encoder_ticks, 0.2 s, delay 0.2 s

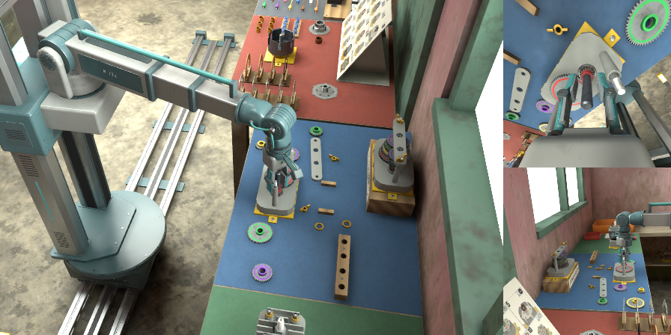R joints 18 88 107 107 0 -87 31, 694 -213 73, 2 -1 -100, -75 -66 -1, 33. Torso joints 628. Camera 788 -1183 1134, -12 69 -72, 99 17 0
2255,3055,107,107,2044,1055,2396,33,628

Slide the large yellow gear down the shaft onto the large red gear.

2243,3133,105,105,2044,977,2408,33,628
